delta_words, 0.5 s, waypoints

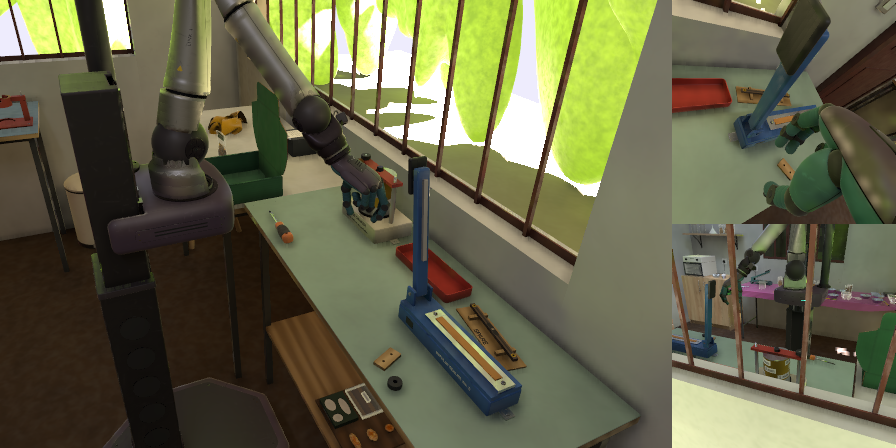R 76 541 997, 1 100 4, 93 0 -36, 40, tips 15 19 124, 24 74 125, 7 75 125, -10 40 66, -21 39 59. Base. Camera 803, 2 50 87, 100 -3 0

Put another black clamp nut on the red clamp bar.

R right 32 down 33 near 153 tipnear 4 ccw 19 tipleft 1t500500500m500500500r500500500l500500500 B500500500
